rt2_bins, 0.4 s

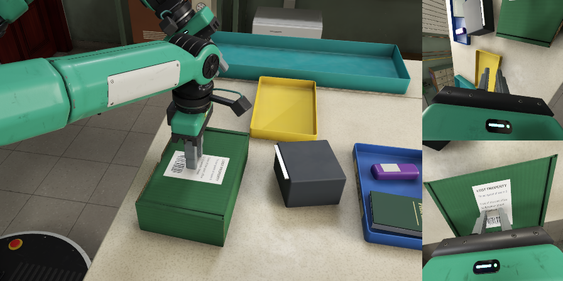R 640 46 92, -1 -1 -100, -7 -100 1, 28. L 653 241 182, 61 -5 -79, -79 5 -62, 16. Camera 778 -504 586, -15 77 -63, 98 18 0

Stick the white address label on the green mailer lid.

0 112 128 116 128 128 128 190 127 128 128 128 129 128 218
